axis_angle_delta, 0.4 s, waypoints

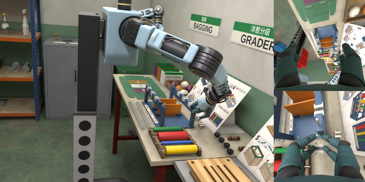R 448 -111 101, -14 57 -81, 98 -2 -18, 13, tips 19 -15 131, 19 14 131, -19 17 132, -19 -17 132. L 334 369 360, -8 -38 -92, 98 -21 0, 112, tips 19 66 131, 19 -66 131, -19 -66 131, -19 66 131. Base. Camera -126 -1148 620, 22 91 -35, 98 -20 10

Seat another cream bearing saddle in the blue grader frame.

right position: -1.4 0.8 5.4; rotation: 0.47 0.88 -0.02 1.3; gripper: 1.4; thumb: 0.0 0.0 0.0; index: 0.0 0.1 0.0; middle: 0.0 -0.4 -0.1; ring: 0.0 0.3 -0.1
left position: 0.0 0.0 0.0
base: 0.0 0.0 0.0
